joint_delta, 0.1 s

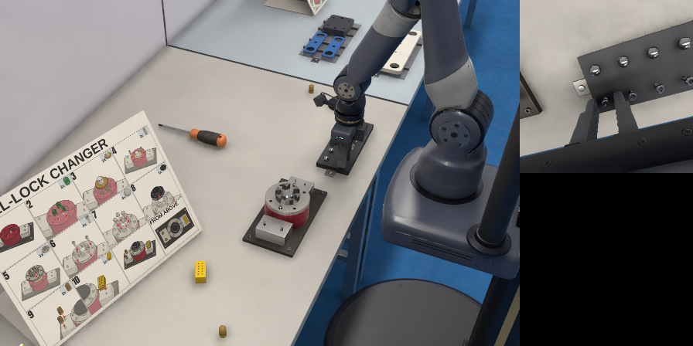R joints 4 27 129 0 24 -3, 308 -15 34, 0 0 -100, -1 -100 0, 24. Torso joints 535. Base. Camera 5 1190 1069, 30 -69 -66, -91 -40 0

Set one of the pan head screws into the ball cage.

R499501499499500502476 B500500500
